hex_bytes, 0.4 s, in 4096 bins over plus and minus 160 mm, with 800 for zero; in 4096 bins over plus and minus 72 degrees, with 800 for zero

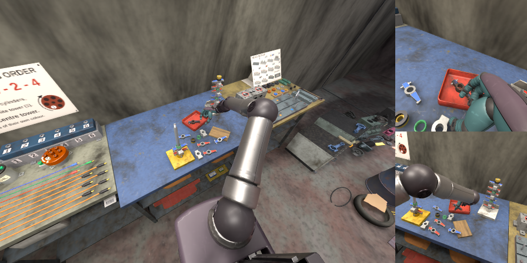R 43 685 711, -36 90 -23, -60 -3 80, 26, tips 15 18 124, 15 75 125, 6 43 74, -10 40 66, -21 39 60. Base. Head -19 48. Camera 1638, 0 75 66, 100 0 0

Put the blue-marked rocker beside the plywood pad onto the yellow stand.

7703927EA82878D755BAC800800800800800800800800800800800800800800800800800800800800
